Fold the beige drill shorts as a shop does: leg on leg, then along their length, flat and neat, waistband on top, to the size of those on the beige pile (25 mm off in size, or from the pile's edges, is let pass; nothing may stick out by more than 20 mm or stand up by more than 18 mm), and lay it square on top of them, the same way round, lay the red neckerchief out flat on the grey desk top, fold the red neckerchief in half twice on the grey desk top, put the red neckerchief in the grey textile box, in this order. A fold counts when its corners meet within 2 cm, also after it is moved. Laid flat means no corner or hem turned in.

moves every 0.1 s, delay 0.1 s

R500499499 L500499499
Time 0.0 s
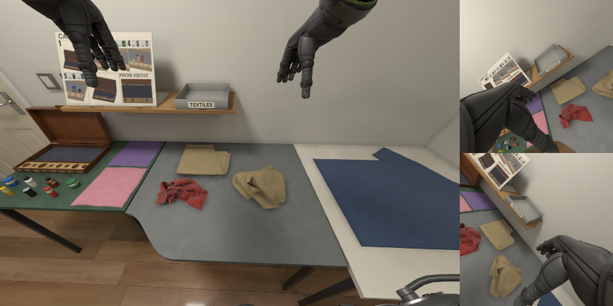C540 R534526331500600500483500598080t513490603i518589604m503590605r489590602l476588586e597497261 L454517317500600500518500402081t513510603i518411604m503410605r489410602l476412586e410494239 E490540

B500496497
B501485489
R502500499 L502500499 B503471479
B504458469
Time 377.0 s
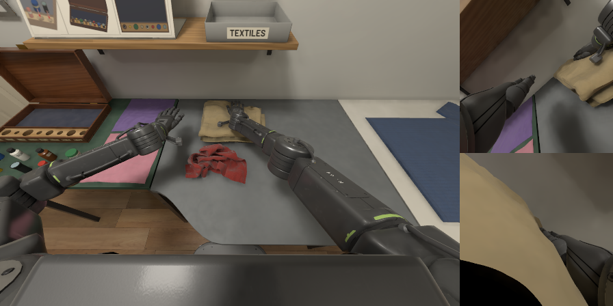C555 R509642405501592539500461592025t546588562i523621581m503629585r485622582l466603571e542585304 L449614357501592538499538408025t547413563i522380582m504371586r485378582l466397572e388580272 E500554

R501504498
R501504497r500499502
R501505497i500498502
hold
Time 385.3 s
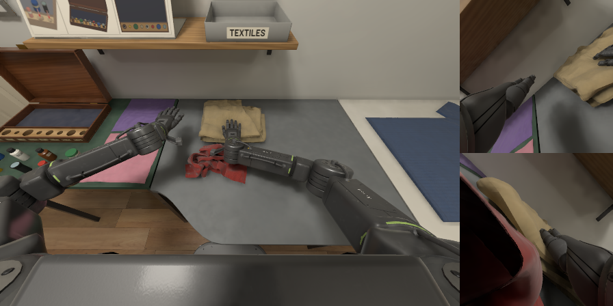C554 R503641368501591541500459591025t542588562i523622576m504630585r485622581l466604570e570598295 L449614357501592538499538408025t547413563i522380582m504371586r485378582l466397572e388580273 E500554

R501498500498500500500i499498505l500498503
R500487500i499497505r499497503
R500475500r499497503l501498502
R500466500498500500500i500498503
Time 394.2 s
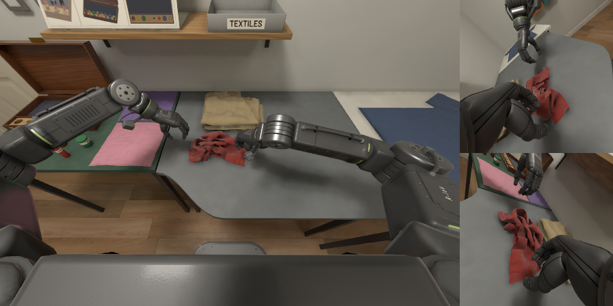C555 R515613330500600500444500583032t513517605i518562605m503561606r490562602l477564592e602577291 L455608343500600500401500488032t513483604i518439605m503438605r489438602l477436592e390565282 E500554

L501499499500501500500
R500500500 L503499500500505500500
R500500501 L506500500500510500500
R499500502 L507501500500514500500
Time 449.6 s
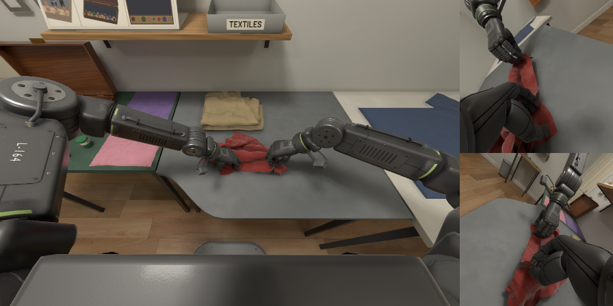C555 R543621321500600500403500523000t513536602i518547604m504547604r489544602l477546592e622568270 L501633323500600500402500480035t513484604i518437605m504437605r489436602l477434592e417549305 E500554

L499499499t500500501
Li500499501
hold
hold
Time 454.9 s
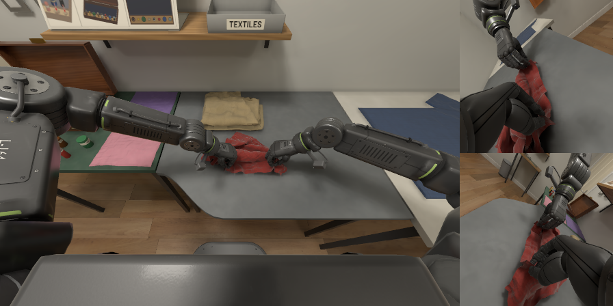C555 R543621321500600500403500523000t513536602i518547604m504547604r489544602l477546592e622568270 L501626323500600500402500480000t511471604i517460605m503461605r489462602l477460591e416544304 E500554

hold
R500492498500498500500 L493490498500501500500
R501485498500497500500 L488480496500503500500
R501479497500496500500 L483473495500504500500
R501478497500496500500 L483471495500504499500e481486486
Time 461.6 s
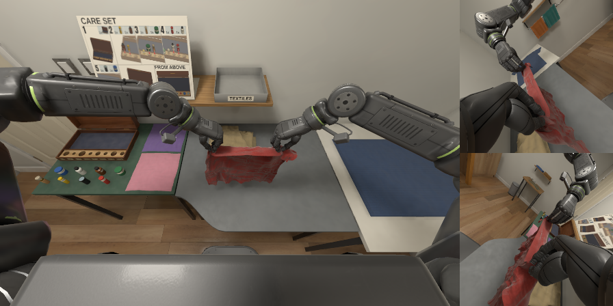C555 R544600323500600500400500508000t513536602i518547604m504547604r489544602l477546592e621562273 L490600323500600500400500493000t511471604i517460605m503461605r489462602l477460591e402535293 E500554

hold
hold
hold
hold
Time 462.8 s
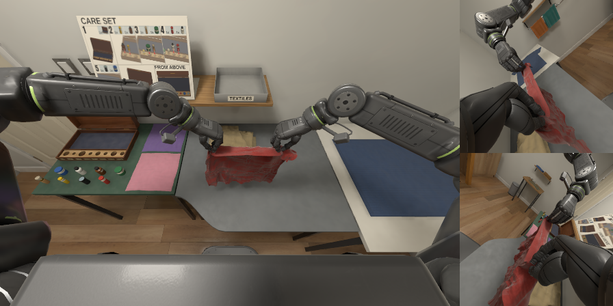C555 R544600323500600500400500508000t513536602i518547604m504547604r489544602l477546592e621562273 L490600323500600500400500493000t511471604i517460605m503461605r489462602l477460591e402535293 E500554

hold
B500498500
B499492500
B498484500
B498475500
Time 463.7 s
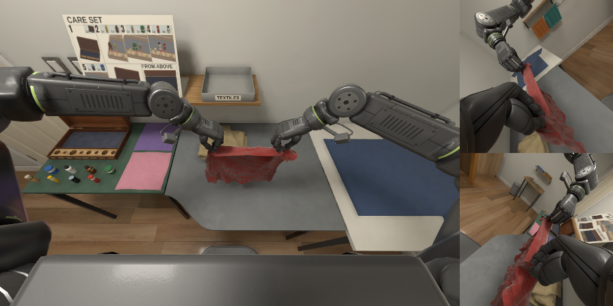C555 R544600323500600500400500508000t513536602i518547604m504547604r489544602l477546592e622562273 L490600323500600500400500493000t511471604i517460605m503461605r489462602l477460591e402535293 E500554

B495443500
B495440501
B495437501
B494436500
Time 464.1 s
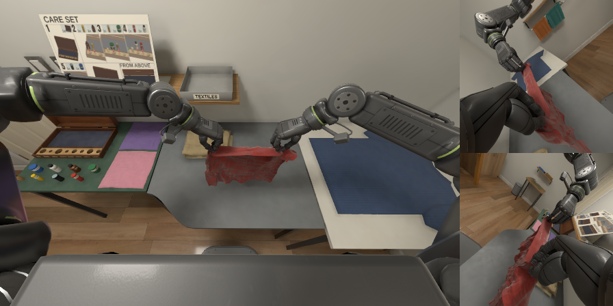C555 R544600323500600500400500507000t513536602i518547604m504547604r489544602l477546592e618562273 L490600323500600500400500493000t511471604i517460605m503461605r489462602l477460591e399535294 E500554

B494436500
B495438501
B495441501
B495446500
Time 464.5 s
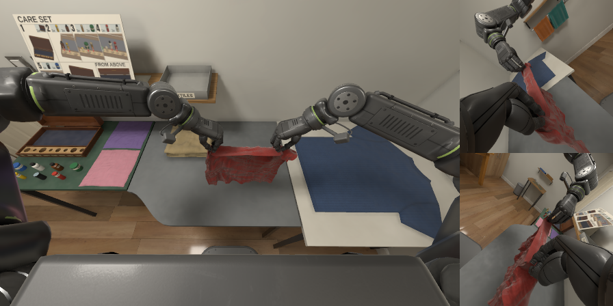C555 R544600323500600500400500507000t513536602i518547604m504547604r489544602l477546592e617562274 L489600323500600500400500493000t511471604i517460605m503461605r489462602l477460591e398535294 E500554

B496451500
B497456501
B497463501
R498499499 B497471500
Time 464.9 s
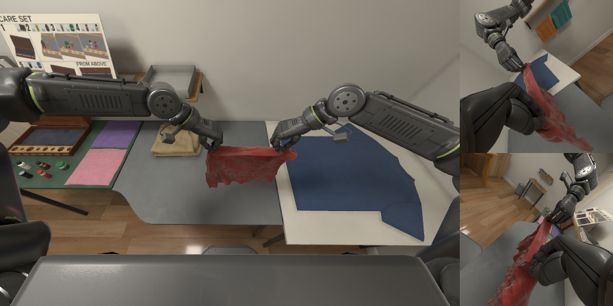C555 R543600323500600500400500507000t513536602i518547604m504547604r489544602l477546592e620562273 L489600323500600500400500493000t511471604i517460605m503461605r489462602l477460591e401535293 E500554

B498480500
B499488500
hold
hold
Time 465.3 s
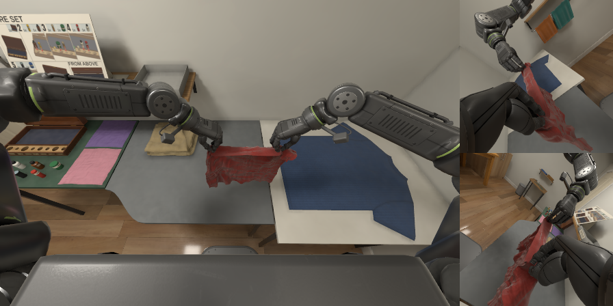C555 R543600323500600500400500507000t513536602i518547604m504547604r489544602l477546592e619562274 L489600323500600500400500493000t511471604i517460605m503461605r489462602l477460591e400535293 E500554

hold
hold
hold
hold
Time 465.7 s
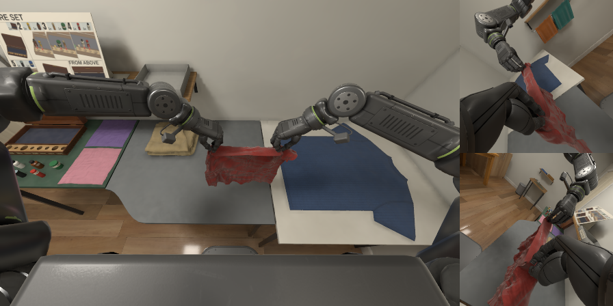C555 R544600323500600500400500508000t513536602i518547604m504547604r489544602l477546592e622562273 L490600323500600500400500493000t511471604i517460605m503461605r489462602l477460591e402535293 E500554

hold
hold
hold
hold
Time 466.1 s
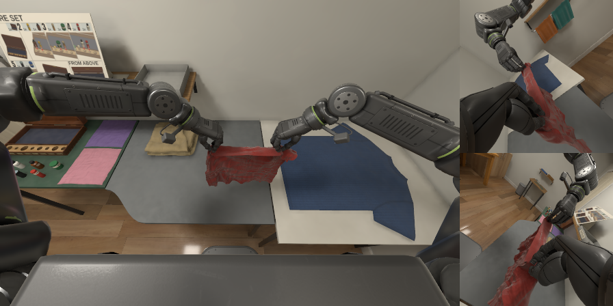C555 R544600323500600500400500508000t513536602i518547604m504547604r489544602l477546592e621562273 L490600323500600500400500493000t511471604i517460605m503461605r489462602l477460591e402535293 E500554

hold
hold
R498499509502500500500 L498499509502500500500
R495499520505500500500 L495499520505500500500
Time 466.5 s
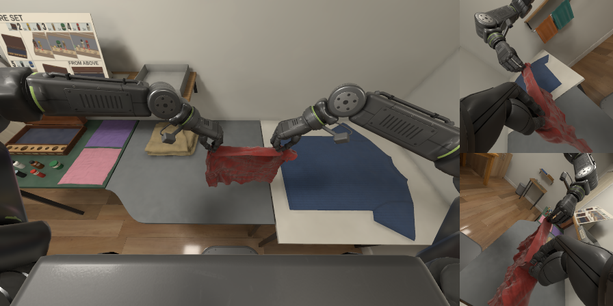C555 R544600323500600500400500508000t513536602i518547604m504547604r489544602l477546592e621562273 L490600323500600500400500493000t511471604i517460605m503461605r489462602l477460591e402535293 E500554

R493499529507500500500 L493499529507500500500
R492499533508500500500 L491499533508500500500
R491499535509500500500 L491499535509500500500e503506504
R491498537510500500500 L491499537510500500500e505504505
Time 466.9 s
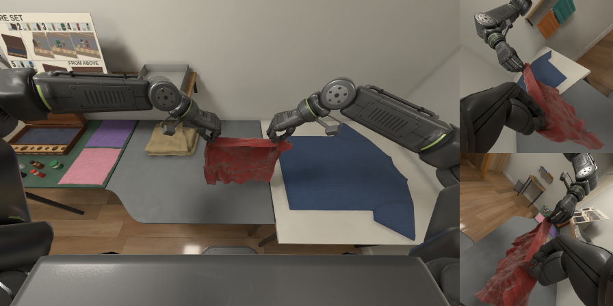C555 R541599335500600509400499507000t513536602i518547604m504547604r489544602l477546592e617563280 L487599335500600509400501493000t511471604i517460605m503461605r489462602l477460591e402537294 E500554

R491498538510500500500 L491499539510500500500e506505506
R491498540511500500500 L491499541510500500500e507507507
R491499542511500500500 L490498542510500500500e508509508
R490499544511501500500 L490498543511500500500e509511509
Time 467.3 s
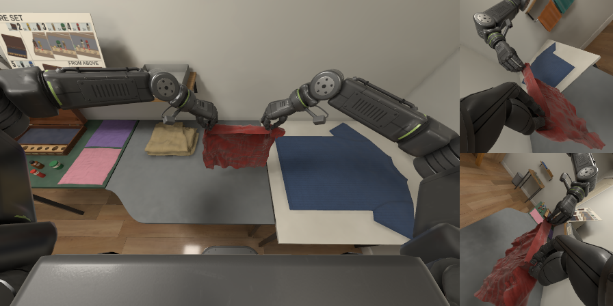C555 R539599348500598519400498507000t514536602i518547604m504547604r489544602l477546592e612564285 L484599348500598519400501493000t511471604i517460605m503461605r489462602l477460591e404539296 E500554

R490499544511501500500 L490499543511500500500e510510509
R490498543512501500500 L490499544512500500500
R491498542512500500500 L490499543511500500500
R491498542511500500500 L491498542511500500500
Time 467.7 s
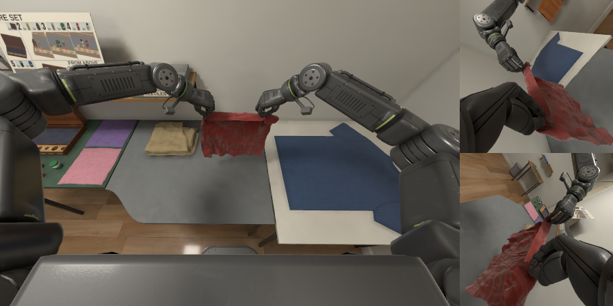C555 R535599364500595531400497508000t514536602i518547604m504547604r489544602l477546592e605565292 L481599365500595531400502494000t511470604i517460605m503461605r489462602l477460591e407542298 E500554

R491499541511500500500 L491498540510500500500
R491499540510500500500e473499518 L491499539510500500500
R491499537510500500500 L491499537510500500500
R492499535509501500500 L492499535510499500500
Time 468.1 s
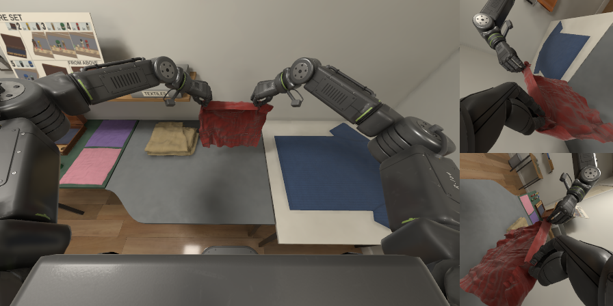C555 R532599381500590543400496507000t514536602i518547604m504547604r489544602l477546592e594566300 L478599381501590543400503495000t511470604i517460605m503461605r489462602l477460591e413548302 E500554

R493499532509501499500 L493499532509499500500e519511511
R494499528508500499500 L494499528508500500500e518510509
R496499518506500500500 L496498518
L498499508503500500500
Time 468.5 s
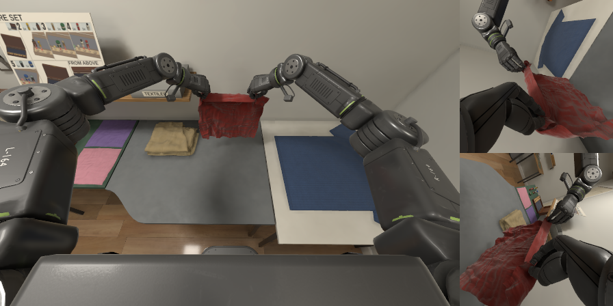C555 R530599391500586550400496507000t514536602i518547604m504547604r489544602l477546592e587566303 L476598392501586551400504495000t511470604i517460605m503461605r489462602l477460591e417551305 E500554

hold
hold
hold
hold
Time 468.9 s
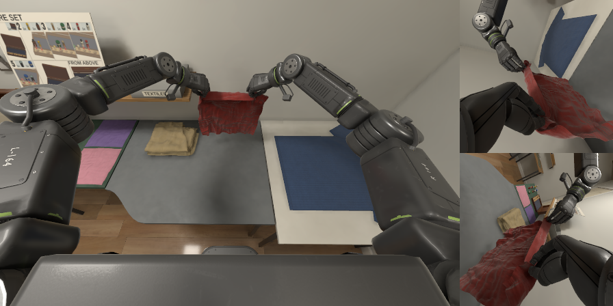C555 R530598393500585552400496507000t514536602i518547604m504547604r489544602l477546592e586566304 L475598393501585552400504495000t511470604i517460605m503461605r489462602l477460591e418552305 E500554

hold
R499499499
hold
hold
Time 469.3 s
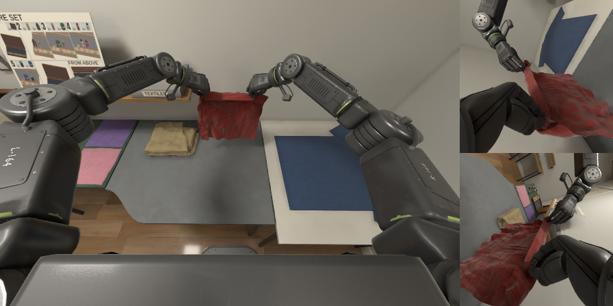C555 R530598393500585552400496507000t514536602i518547604m504547604r489544602l477546592e586566304 L475598393501585552400504495000t511470604i517460605m503461605r489462602l477460591e418552305 E500554

hold
hold
R500499498
hold
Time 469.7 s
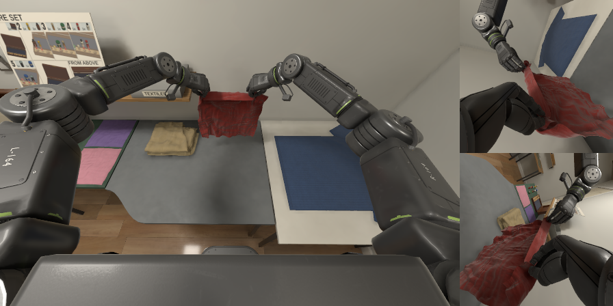C555 R529598393500585552400496507000t514536602i518547604m504547604r489544602l477546592e586566304 L475598393501585552400504495000t511470604i517460605m503461605r489462602l477460591e418552305 E500554

hold
hold
hold
hold
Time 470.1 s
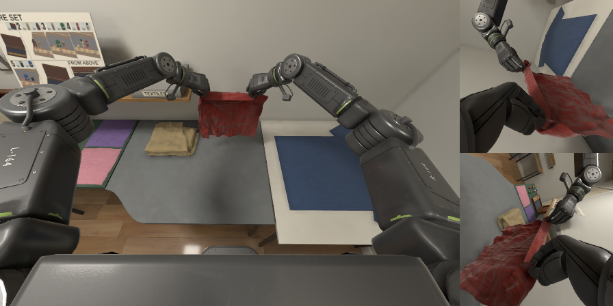C555 R529598393500585552400496507000t514536602i518547604m504547604r489544602l477546592e586566304 L475598393501585552400504495000t511470604i517460605m503461605r489462602l477460591e418552305 E500554

hold
hold
hold
hold
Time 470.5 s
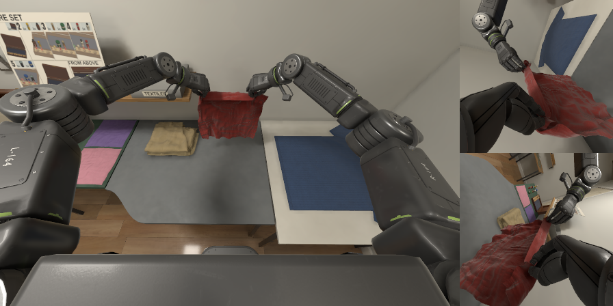C555 R529598393500585552400496507000t514536602i518547604m504547604r489544602l477546592e586566304 L475598393501585552400504495000t511470604i517460605m503461605r489462602l477460591e418552305 E500554

hold
hold
hold
hold
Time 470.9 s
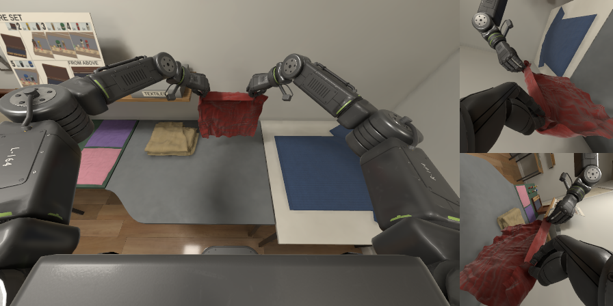C555 R529598393500585552400496507000t514536602i518547604m504547604r489544602l477546592e586566304 L475598393501585552400504495000t511470604i517460605m503461605r489462602l477460591e418552305 E500554

hold
hold
hold
hold
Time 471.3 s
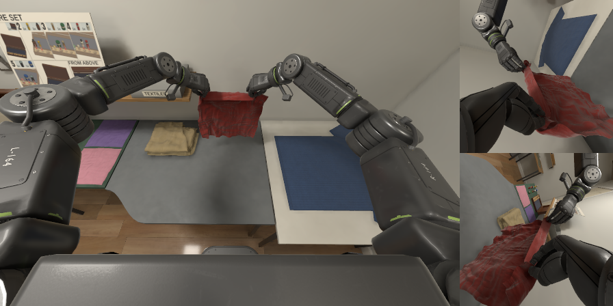C555 R529598393500585552400496507000t514536602i518547604m504547604r489544602l477546592e586566304 L475598393501585552400504495000t511470604i517460605m503461605r489462602l477460591e418552305 E500554

hold
hold
hold
hold
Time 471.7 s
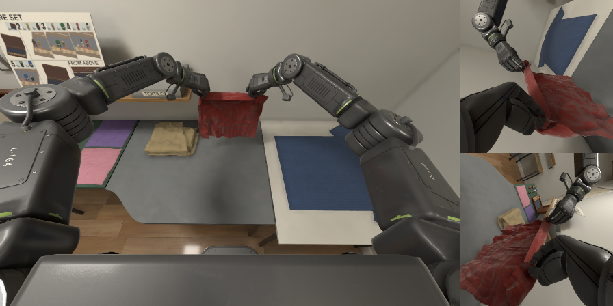C555 R529598393500585552400496507000t514536602i518547604m504547604r489544602l477546592e586566304 L475598393501585552400504495000t511470604i517460605m503461605r489462602l477460591e418552305 E500554

hold
hold
hold
hold
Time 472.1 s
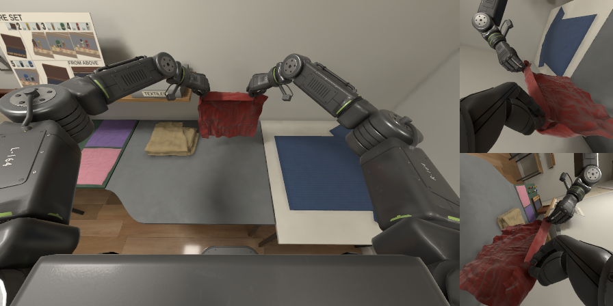C555 R529598393500585552400496507000t514536602i518547604m504547604r489544602l477546592e586566304 L475598393501585552400504495000t511470604i517460605m503461605r489462602l477460591e418552305 E500554

hold
R499509496497500499500 L499508496497500500500
R498518493495500499500 L498518493495500500500
R498525490493500499500 L497525490493500500500
R498525487492500500500 L497526488493500500500
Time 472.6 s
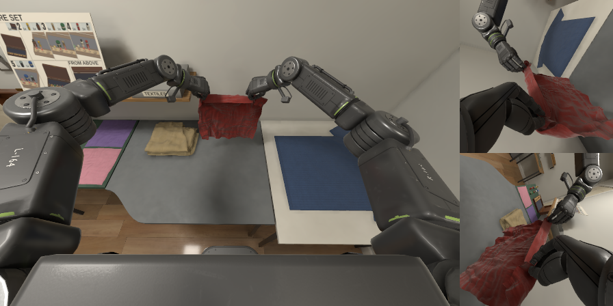C555 R529604391501588548400497507000t514536602i518547604m504547604r489544602l477546592e585568304 L475604392501588548400504495000t511470604i517460605m503461605r489462602l477460591e419555305 E500554

R498524483493500500500 L498524484493500500500
R498522479493500500500 L498522479493500500500
R500521474494500500500 L499520474493500500500e491503495
R500520471494500500500 L500520470494500500500
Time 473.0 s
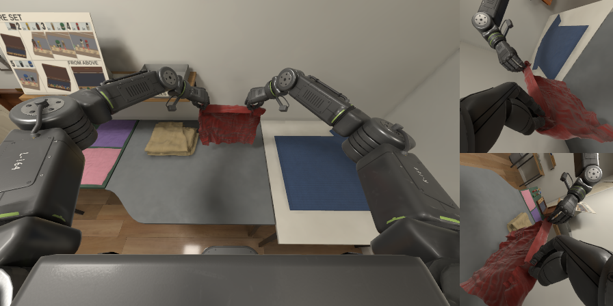C555 R528612384501592540400498507000t514536602i518547604m504547604r489544602l477546592e587571302 L474612385501592540400503494000t511470604i517460605m503461605r489462602l477460591e416557304 E500554

R500520468494500500500 L500521468494500501500
R501521468494500500500e515507490 L501521467494500500500
R501522467494500500500 L500522467494500500500
R500523468494500500500 L500523467494500500500
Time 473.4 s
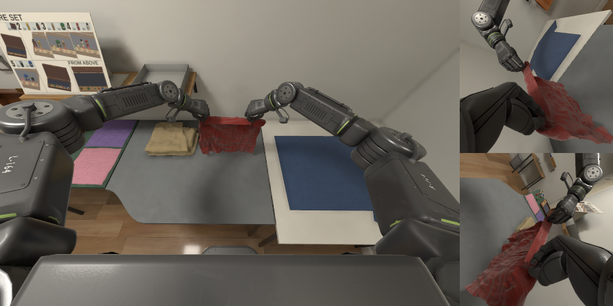C555 R529620374501594534400498508000t514536602i518547604m504547604r489544602l477546592e593574298 L474620374500594534400503494000t511470604i517460605m503461605r489462602l477460591e410558301 E500554

R499524467494500500500 L500525467494500500500
R500526467494500500500 L500525467495500500500e492505495
R500527467495500500500 L500526467495500500500e493505495
R500528467495500500500 L500527467495500500500e493506494
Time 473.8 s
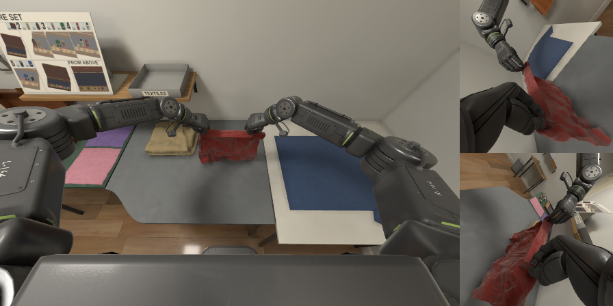C555 R528628364501596528400499508000t514536602i518547604m504547604r489544602l477546592e597577295 L474628364500596528400502494000t511470604i517460605m503461605r489462602l477460591e407559299 E500554

R500527467495500501500 L500528467495500500500e495510495
R500529467495500501500 L500529467495500500500e495510495
R500530467495500500500 L500530467495500500500e496510496
R500531468495500500500 L500530468495501500500
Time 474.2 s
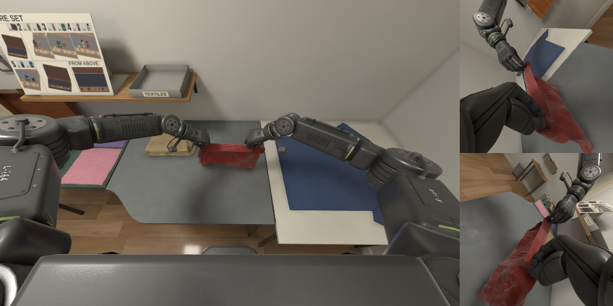C555 R528639352500597522400499508000t514536602i518547604m504547604r489544602l477546592e600581290 L474639353500597523400502493000t511470604i517460605m503461605r489462602l477460591e404561297 E500554

R500530469495500500500 L500530468495501500500
R500531468495500500500 L500531468495500500500
R500531469496499500500 L500531468496500500500
R500531469496499500500 L500531469496500500500
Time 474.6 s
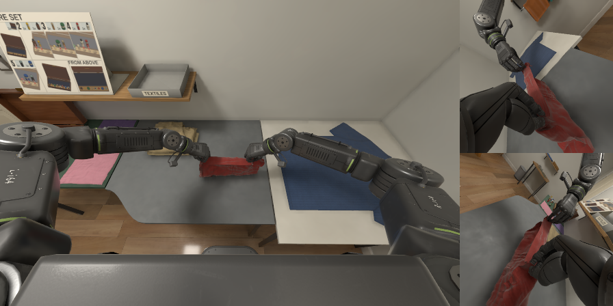C555 R528649341501599517400499508000t514536602i518547604m504547604r489544602l477546592e603585286 L474649342500599517400501494000t511470604i517460605m503461605r489462602l477460591e403565295 E500554

R500532470495500500500 L500531470496500500500
R500532470495500500500 L500532471495500500500e504516498
R500532471495500500500 L500532471495500500500
R500531472496500500500 L500531472495500500500
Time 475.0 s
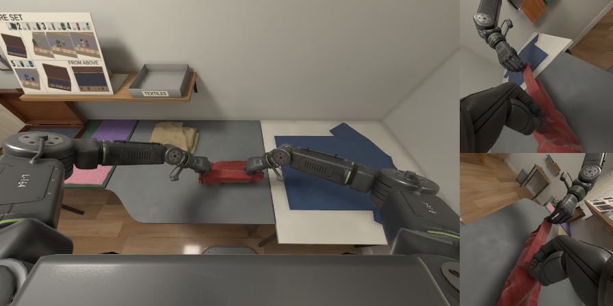C555 R528661331500599511400499508000t514536602i518547604m504547604r489544602l477546592e603590282 L474661332500599511400501494000t511470604i517460605m503461605r489462602l477460591e403570294 E500554

R500531473496500500500 L500530472496500500500
R500530473496500500500 L500530472496500500500
R500529473496500500500e497510494 L500529472496500500500
R500528473496500500500 L500528473496500500500
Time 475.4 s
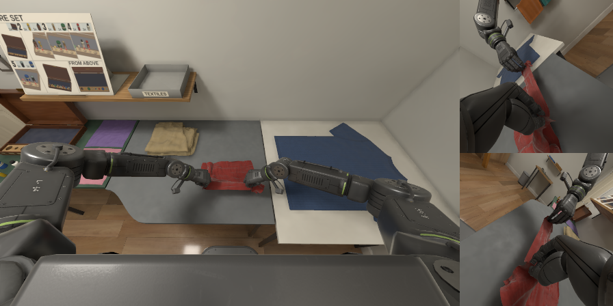C555 R528674320500600505400500508000t514536602i518547604m504547604r489544602l477546592e603596277 L474674321500600505400501494000t511470604i517460605m503461605r489462602l477460591e404579292 E500554

R500526474497500500500 L500527473496500501500
R499526473497500500500 L500526474497500501500
R499524474497500500500 L500524474498500500500e505514496
R500522474 L500522475498500500500
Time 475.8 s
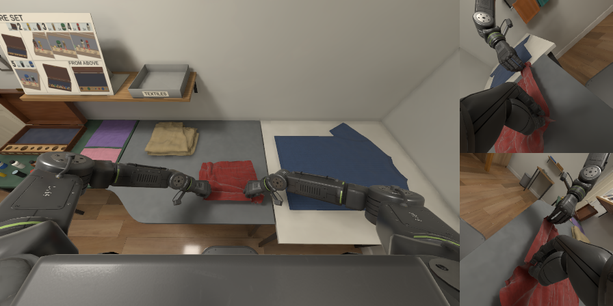C555 R528683311500600501400500508000t514536602i518547604m504547604r489544602l477546592e602599275 L473683312500600501400500494000t511470604i517460605m503461605r489462602l477460591e406584290 E500554

R500520474 L500520474
R500518474 L500518474
R500516474 L500516474
R500514476 L500513476
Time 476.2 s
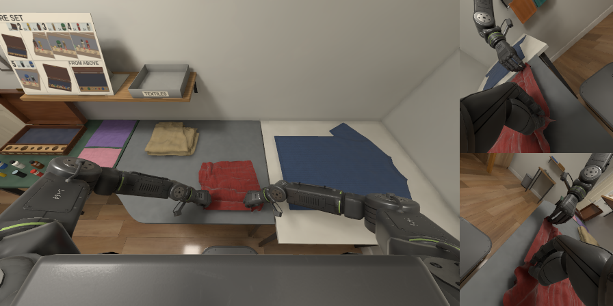C555 R528689303500600500400500508000t514536602i518547604m504547604r489544602l477546592e601602272 L473690304500600500400500494000t511470604i517460605m503461605r489462602l477460591e407587289 E500554

R500509483 L500509483
hold
R500501497
hold
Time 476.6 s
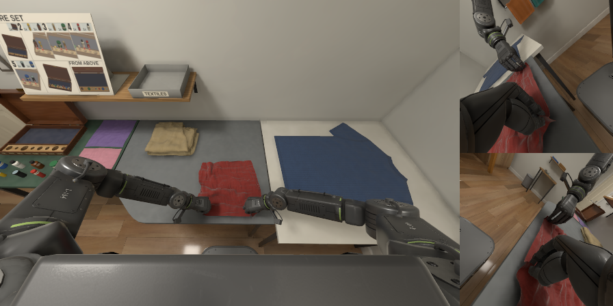C555 R528693298500600500400500508000t514536602i518547604m504547604r489544602l477546592e601604269 L473693299500600500400500494000t511470604i517460605m503461605r489462602l477460591e409588290 E500554

hold
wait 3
Le495505493
L501499499e491510486
Le487515478
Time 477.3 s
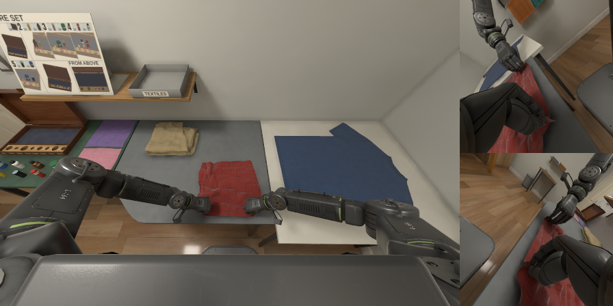C555 R528693298500600500400500508000t514536602i518547604m504547604r489544602l477546592e601604269 L473693299500600500400500494000t511470604i517460605m503461605r489462602l477460591e407589288 E500554

Le486517474
R500499499 Le488517474
R500496500497499496500 L500497499499501502500
R499492501494499491500 L502495500498501506500
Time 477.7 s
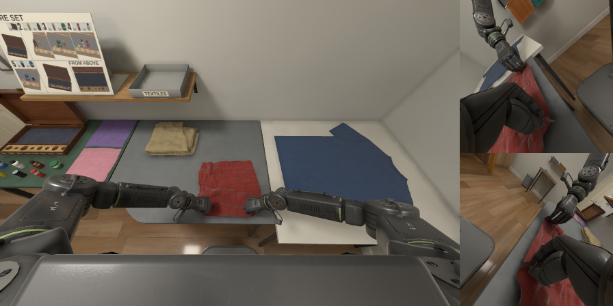C555 R528692298501600500400501508000t514536602i518547604m504547604r489544602l477546592e602604269 L474692299499600499400499494000t511470604i517460605m503461605r489462602l477460591e404595281 E500554

R499488502491498487500 L503493501496501509500
R499486503489498484500 L503492502495500511500
R499485503488497483500 L503491502494500512500
R499484503488497482500 L503491502494501513500
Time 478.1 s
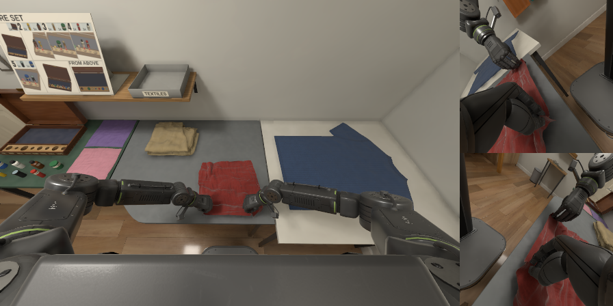C555 R528689299516598489402517505000t514536602i518547604m504547604r489544602l477546592e599603273 L474690299489599495401489495000t511470604i517460605m503461605r489462602l477460591e405594283 E500554

R499484503488497482500i499491497 L504491502494501513500
R499485503488497482500 L504491502494501513500
R499486503489498483500 L504492501494501512500
R500488502490498485500t501514494l500499500 L503493501495501510500
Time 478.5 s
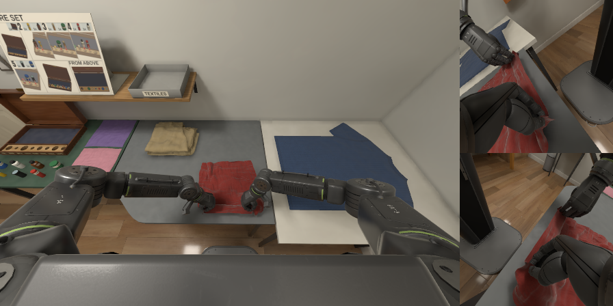C555 R528683300537590476407538497000t513536602i518548605m504547604r489544602l477546592e593601282 L475687300473596488404473497000t511470604i517460605m503461605r489462602l477460591e409593287 E500554

R500491501494498490500 L502495500497501507500
R500495500497499495500m500495498r500499500
Ri499490496
hold
